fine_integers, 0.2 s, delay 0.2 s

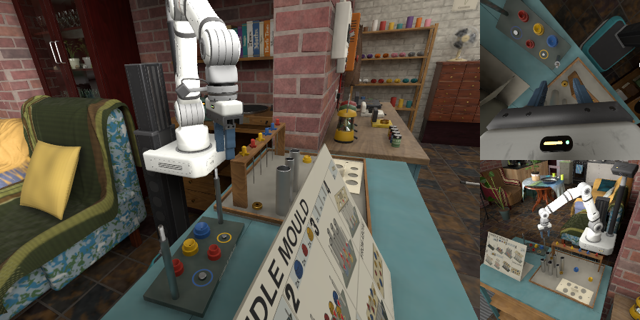R 413 -366 216, -2 -3 -100, -76 65 0, 51. Base. Camera 667 -841 416, -38 84 -39, 92 40 -5
41280,-36625,21621,12990,-28317,245,5118,0,0,0

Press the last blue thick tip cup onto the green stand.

45736,-27412,21305,12892,-28138,420,5118,14,-2,2
